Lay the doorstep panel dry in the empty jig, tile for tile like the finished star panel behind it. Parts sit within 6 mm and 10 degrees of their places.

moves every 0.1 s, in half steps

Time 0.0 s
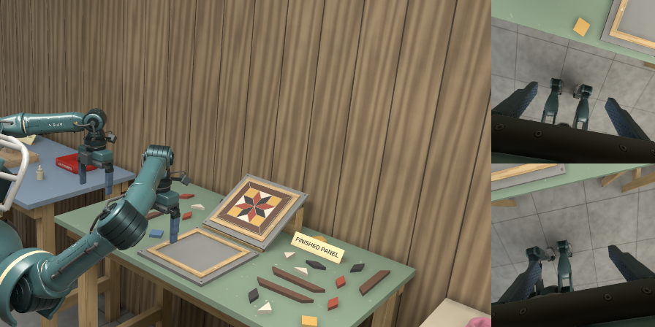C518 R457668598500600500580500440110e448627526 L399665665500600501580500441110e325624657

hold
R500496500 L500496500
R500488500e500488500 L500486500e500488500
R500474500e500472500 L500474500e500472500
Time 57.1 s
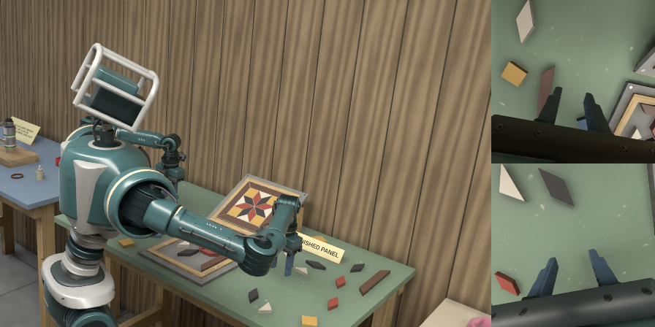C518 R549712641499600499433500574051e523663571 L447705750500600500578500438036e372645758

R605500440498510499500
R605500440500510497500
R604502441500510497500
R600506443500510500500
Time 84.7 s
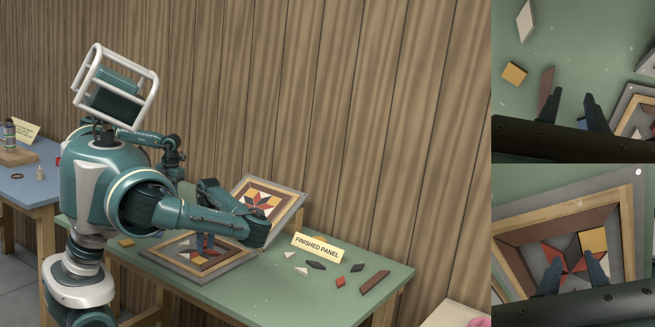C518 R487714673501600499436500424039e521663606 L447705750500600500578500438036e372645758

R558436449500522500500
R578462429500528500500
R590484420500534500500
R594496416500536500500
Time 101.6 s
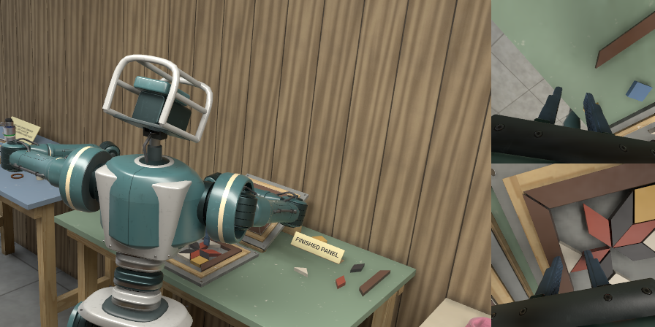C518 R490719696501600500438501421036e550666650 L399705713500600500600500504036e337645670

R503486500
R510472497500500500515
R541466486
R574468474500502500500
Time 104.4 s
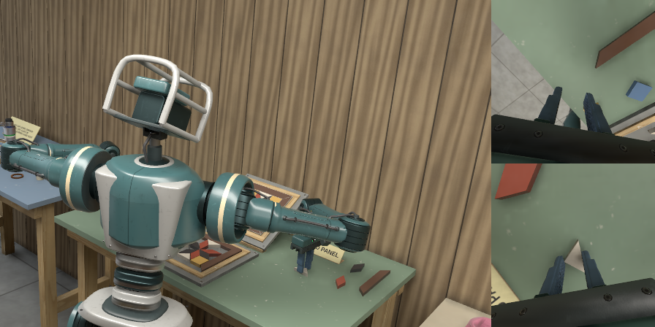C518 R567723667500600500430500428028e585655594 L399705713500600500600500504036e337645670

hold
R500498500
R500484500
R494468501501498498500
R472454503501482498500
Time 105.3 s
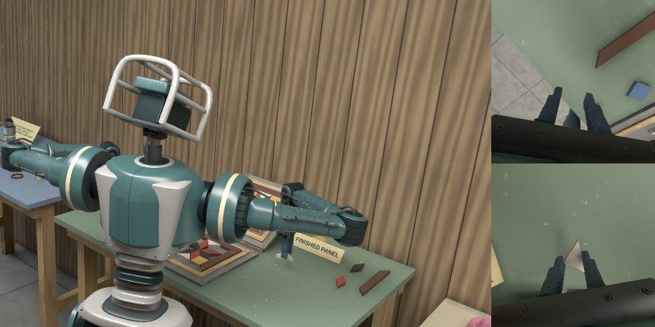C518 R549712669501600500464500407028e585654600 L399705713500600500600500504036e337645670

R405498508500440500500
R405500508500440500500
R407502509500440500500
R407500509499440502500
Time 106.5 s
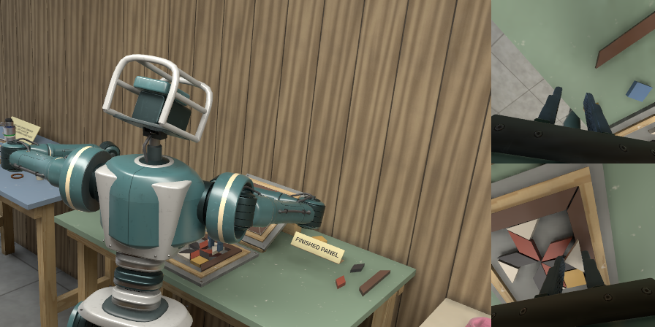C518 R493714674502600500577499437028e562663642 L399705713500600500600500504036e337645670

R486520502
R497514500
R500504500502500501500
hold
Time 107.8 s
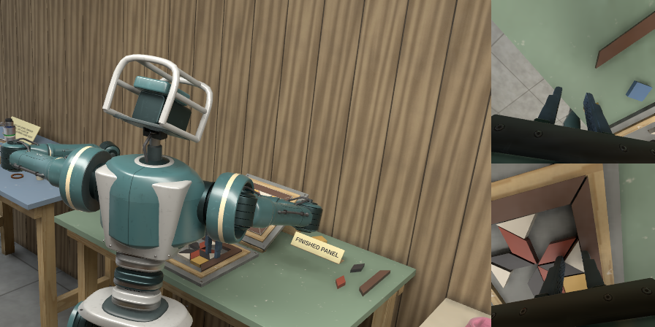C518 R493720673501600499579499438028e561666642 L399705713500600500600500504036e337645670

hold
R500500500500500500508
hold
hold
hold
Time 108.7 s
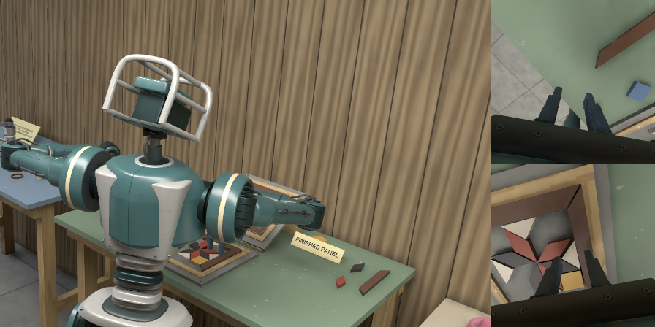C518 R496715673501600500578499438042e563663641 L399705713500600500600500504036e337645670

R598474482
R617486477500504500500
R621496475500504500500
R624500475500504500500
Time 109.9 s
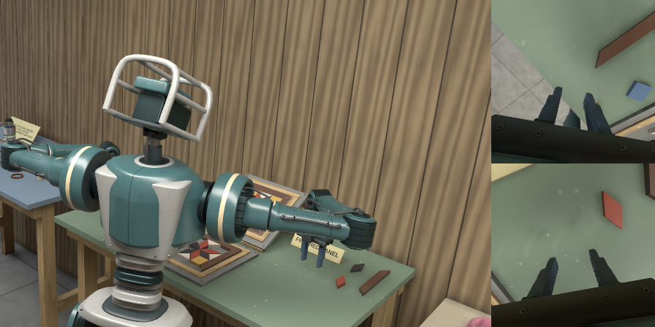C518 R574712657500600500573500431051e586648584 L399705713500600500600500504036e336645670

R617506477498504499500
R602514480500504500500
R578520485
R547522491
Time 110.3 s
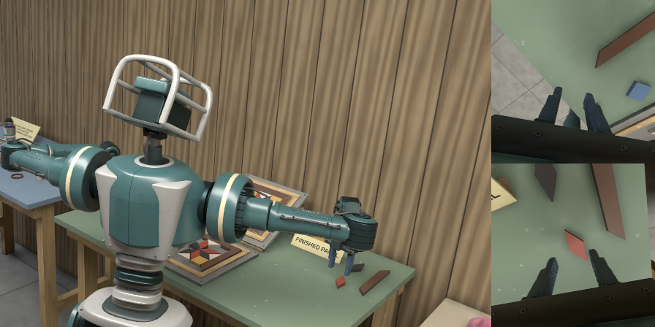C518 R594715653499600500571500429051e585646579 L399705713500600500600500504036e336645670

R521520496
hold
hold
R499500502
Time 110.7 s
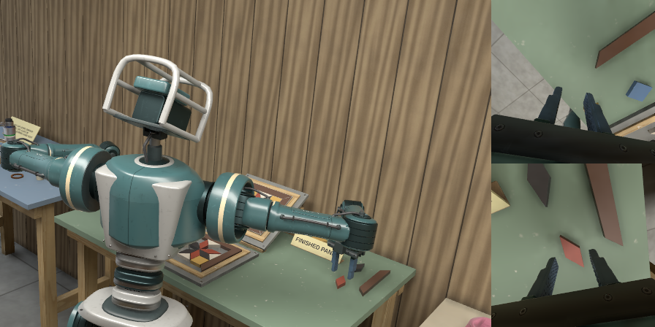C518 R595717653500600500571500430051e585647579 L399705713500600500600500504036e337645670

hold
R500508500500502500490
R498526499
R497538498
R498528499498500499500
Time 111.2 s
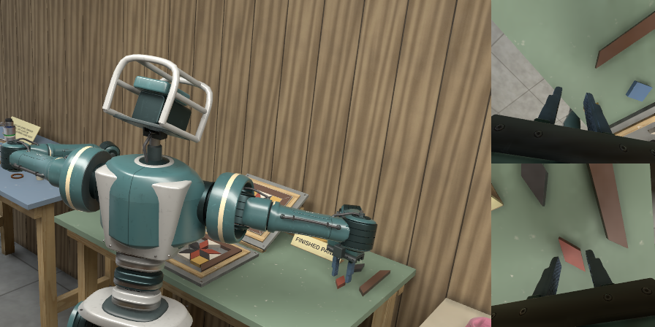C518 R595722653500600500570500429041e585648580 L399705713500600500600500504036e337645670

R500512500498500499485
R500504500500500500500
hold
hold
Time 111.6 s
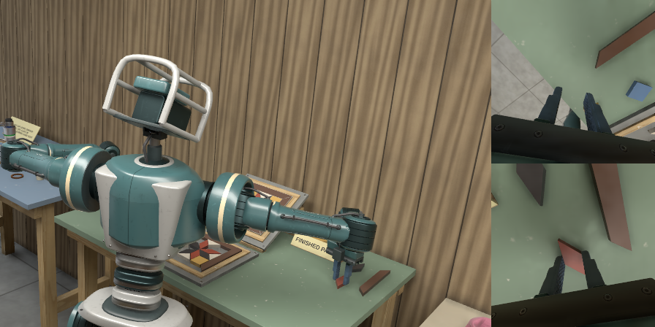C518 R595724653500600499570499429029e585648581 L399705713500600500600500504036e337645670

R500494500
R500478500500500500497
R486458505500506500500
R452446513500516500500
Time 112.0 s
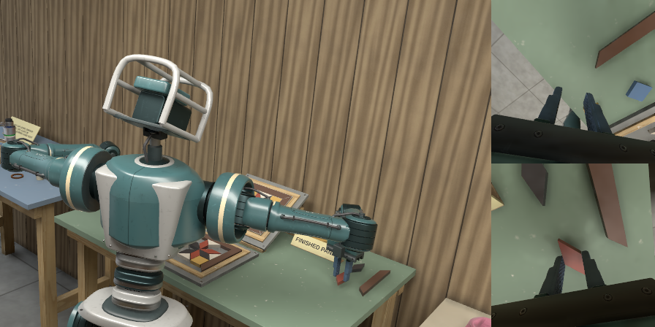C518 R594719653500600499569499428029e585647580 L399705713500600500600500504036e337645670

R417450522500526500500e503492510
R394470529500534500500e503498525
R381490532500540500500e504504541
R377500534500540500500e502512552
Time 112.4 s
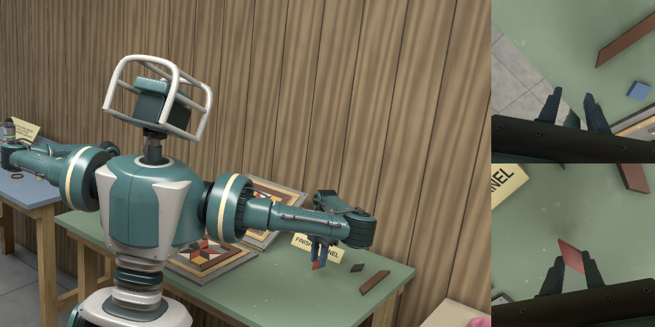C518 R573712658501600499550499414029e586647585 L399705713500600500600500504036e337645670

R379500532500540500500e499518563
R379500532502542501500e493524573
R379500532502542501500
R379500532500542503500
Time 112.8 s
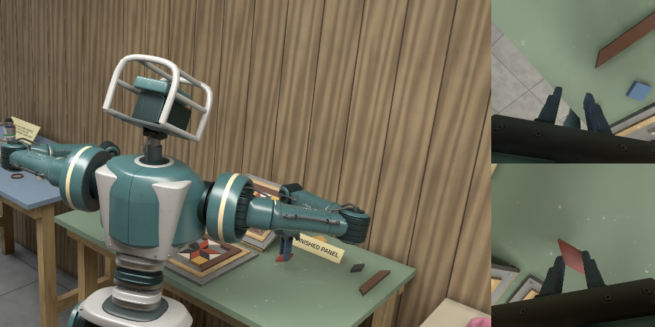C518 R547712666501600500523500403029e585652600 L399705713500600500600500504036e337645670

R379500532499542502500
R379500532500540500500
R377500534500540500500
R379500532500542500500e442522604
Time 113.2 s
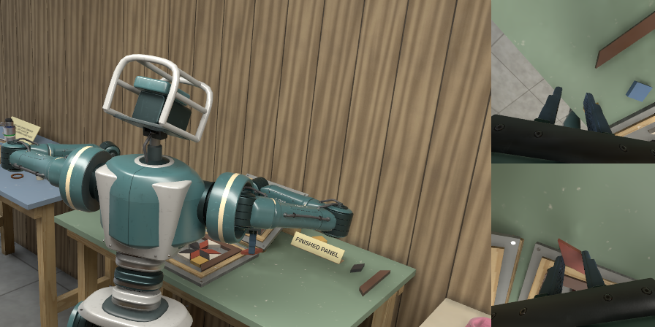C518 R521712673501600500493500400029e577658623 L399705713500600500600500504036e337645670

R379500532500542500500e431520601
R379500532502540501500e421520595
R379500532502540501500
R379500532502542501500
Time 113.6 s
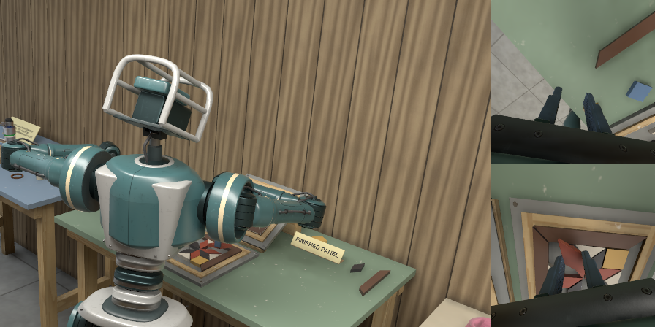C518 R494712680502600500463501407029e560663644 L399705713500600500600500504036e337645670

R385502530499540502500
R399506525500534500500
R424512519502526501500
R459518511502514501500
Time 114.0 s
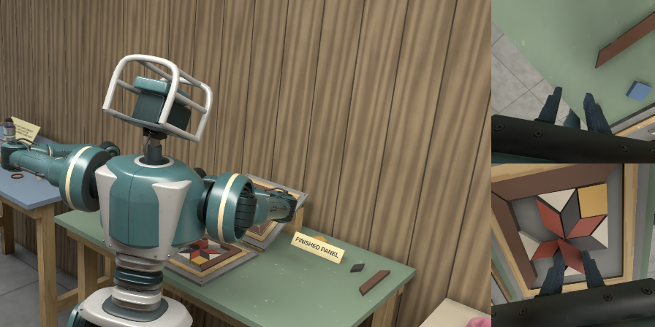C518 R473713685502600500441501419029e542666656 L399705713500600500600500504036e337645670

R486520505
R497512500
hold
hold
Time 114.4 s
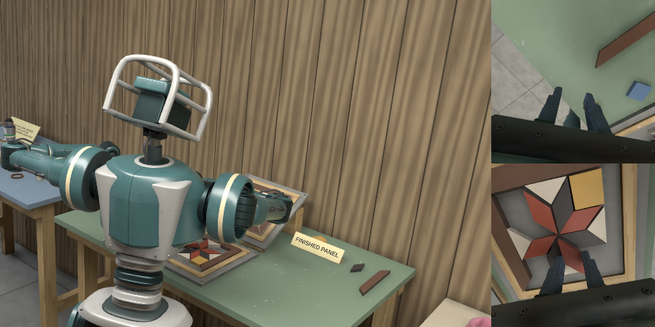C518 R471716686501600500440501420029e540667656 L399705713500600500600500504036e337645670

R499504502
R497510500
R497514500
R500514500
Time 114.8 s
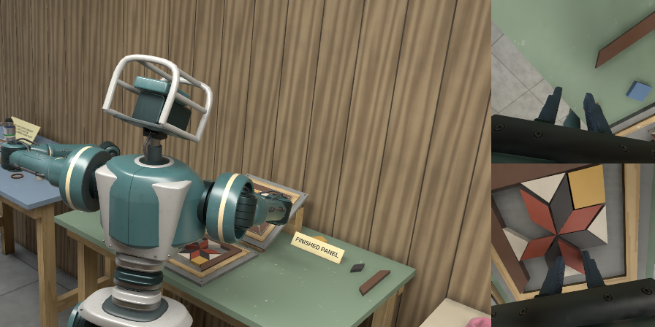C518 R470718686501600500440501420029e539668656 L399705713500600500600500504036e337645670

R502510501500502500500
R502506501
hold
hold
hold
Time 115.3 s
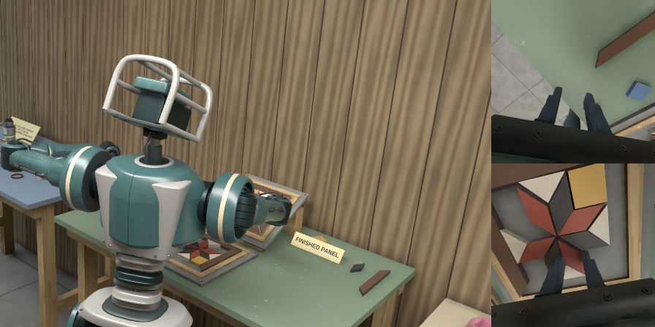C518 R471719686501600500439501421029e539669656 L399705713500600500600500504036e337645670

R500500500500500500508
hold
hold
hold
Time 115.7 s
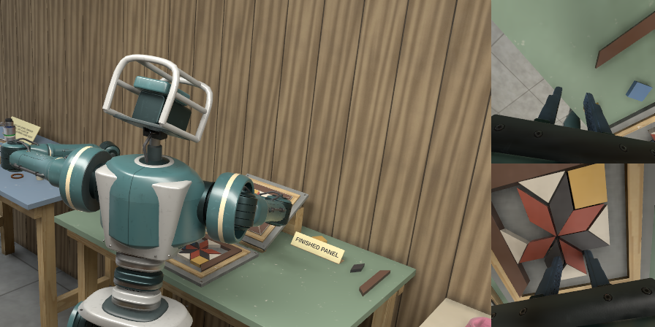C518 R471719686501600500439501421037e539669656 L399705713500600500600500504036e337645670

R503490500
R506474499500502500500
R528466499500508500515
R570468498500518500500
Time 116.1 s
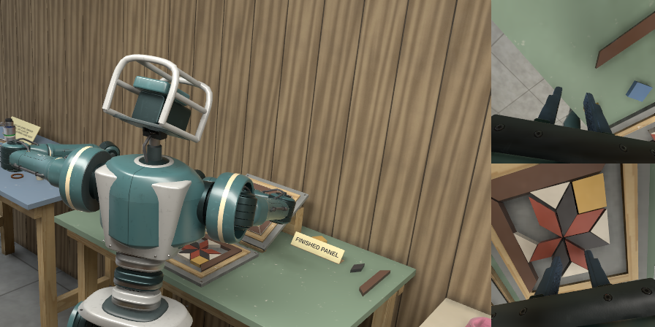C518 R475714686501600500436501423042e542666655 L399705713500600500600500504036e337645670

R603476494500528500500
R619488494500532500500
R622496493500534500500
R623500492498534499500
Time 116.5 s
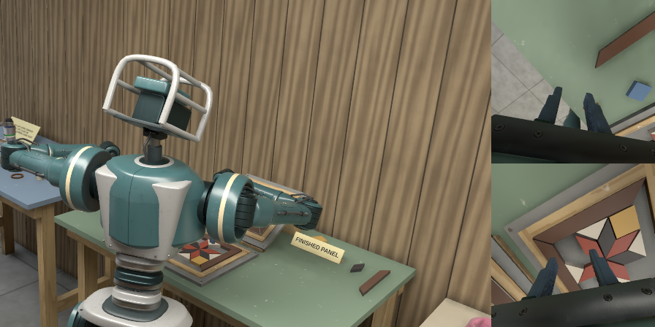C518 R501711685501600501419501441052e560664643 L399705713500600500600500504036e336645670

R623502492498534499500
R623502495500534500500
R623500495500534500500
R625500493500534500500
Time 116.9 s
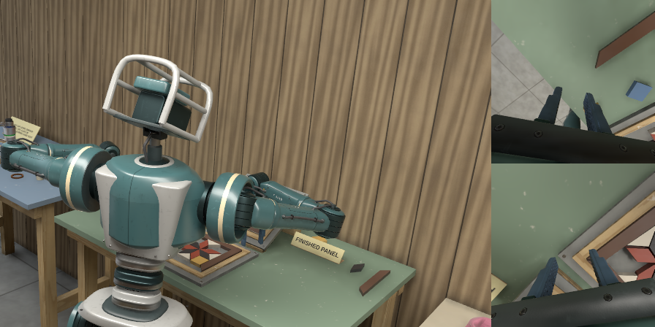C518 R527712683500600500407500464052e574661626 L399705713500600500600500504036e336645670

R623500492498534499500
R623500492500534497500
R622500493501532498500
R623500495500532500500
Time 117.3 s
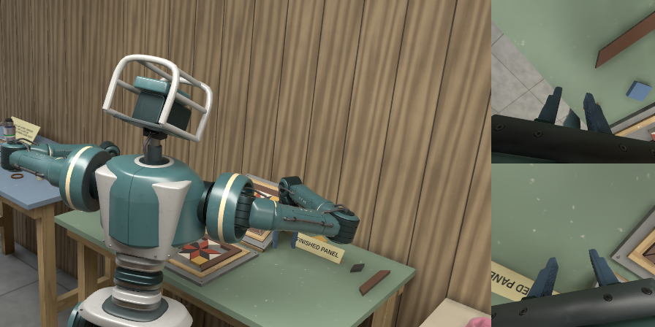C518 R554712681500600500401500488052e581658612 L399705713500600500600500504036e336645670

R623500495500534500500
R625500493501534498500
R623500492501534498500
R623500492498534499500
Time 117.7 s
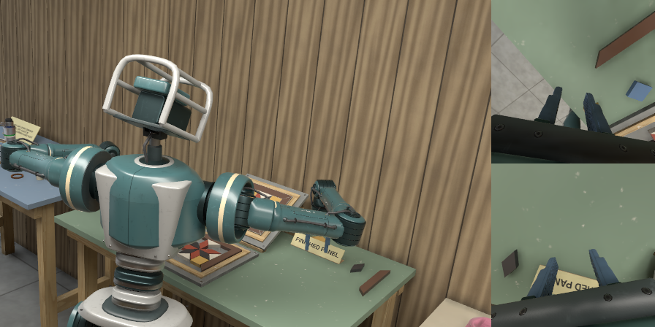C518 R581712680500600500401500514052e584656604 L399705713500600500600500504036e336645670

R622500493498534499500
R622502493501534498500
R613508494501530498500
R598514495498526499500
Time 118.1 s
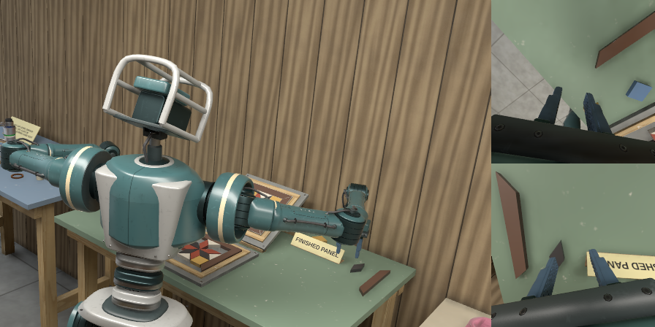C518 R606713678499600500407499537052e584655605 L399705713500600500600500504036e336645670

R570520498498518499500
R538524499501510498500
R514518501501504498500
R503508502
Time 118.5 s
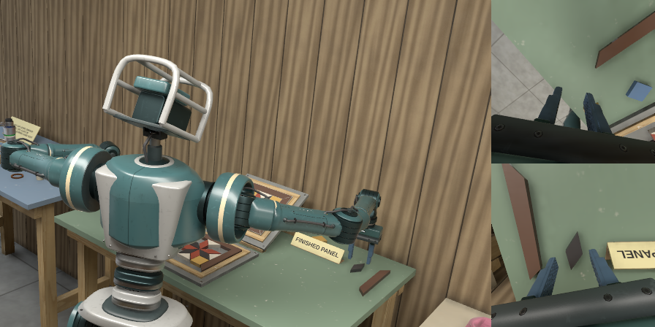C518 R613717678499600500410500544052e582656609 L399705713500600500600500504036e336645670

hold
hold
hold
hold
R500520500500500500490
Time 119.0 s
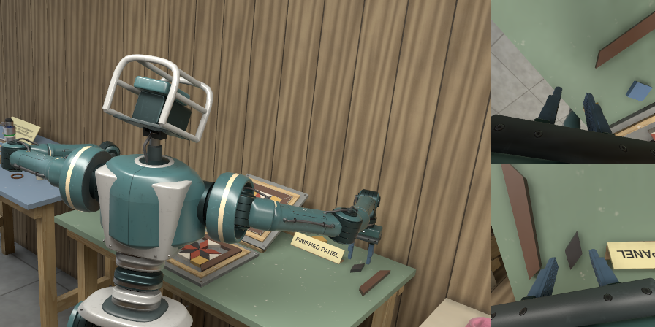C518 R613717678500600500410500544052e582656609 L399705713500600500600500504036e337645670

R500538500
R500534500
R500518500500500500485
hold
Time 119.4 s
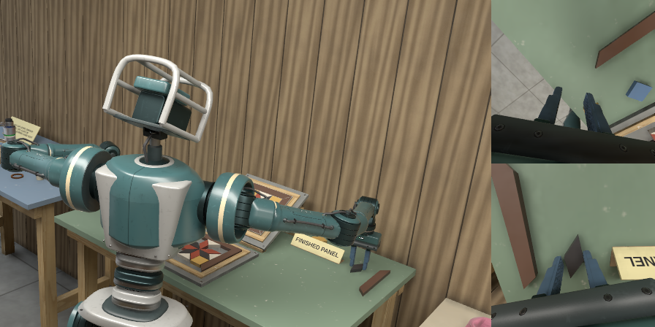C518 R613723678500600500410500544029e582659610 L399705713500600500600500504036e337645670

R500502500
hold
R500498500
R500484500500500500497
R494466501
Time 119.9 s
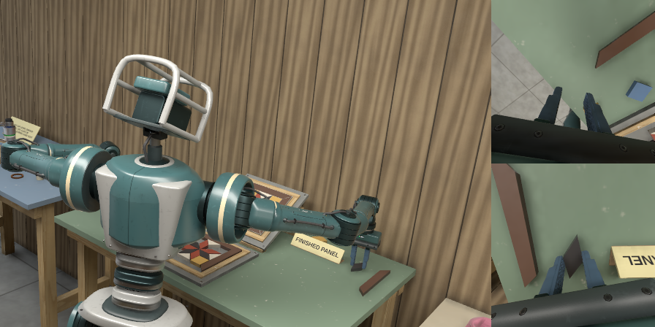C518 R613721678500600500410500544029e582658610 L399705713500600500600500504036e337645670

R466450499500502500500
R431446497500504500500
R402462495500504500500
R384482496500506500500e507490468
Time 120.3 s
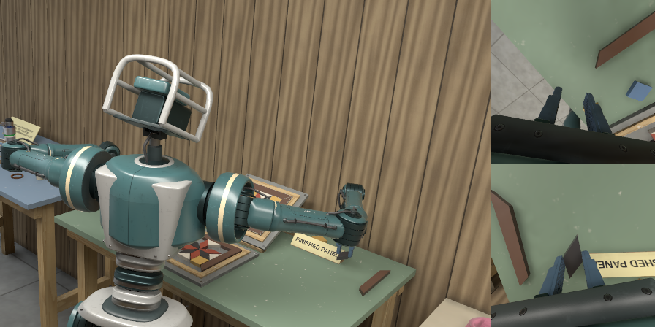C518 R597712677500600500411500546029e584655603 L399705713500600500600500504036e337645670

R377496495500506500500e505494481
R376500497499506502500
R376500500499506502500
R375502504499506502500
